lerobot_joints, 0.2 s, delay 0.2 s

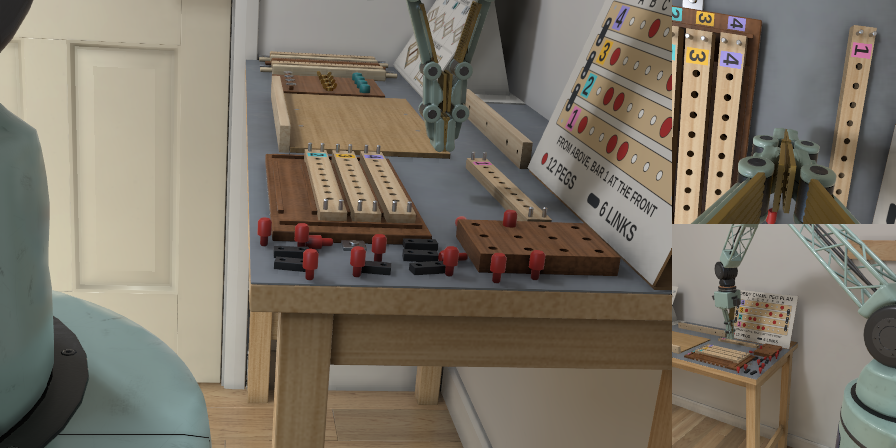R joints 26 48 90 -4 41 -23, 804 -401 81, 0 -6 -100, -1 -100 6, 0. Torso joints 105. Camera -285 -147 327, 94 -12 -32, -10 -99 6
{"j1.pos": 26.3, "j2.pos": 47.9, "j3.pos": 89.5, "j4.pos": -4.4, "j5.pos": 41.3, "j6.pos": -22.6, "grip.pos": 0, "t1.pos": 104.6}

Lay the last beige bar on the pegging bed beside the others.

{"j1.pos": 30.6, "j2.pos": 51.3, "j3.pos": 82.0, "j4.pos": -0.9, "j5.pos": 46.4, "j6.pos": -31.3, "grip.pos": 20, "t1.pos": 104.6}
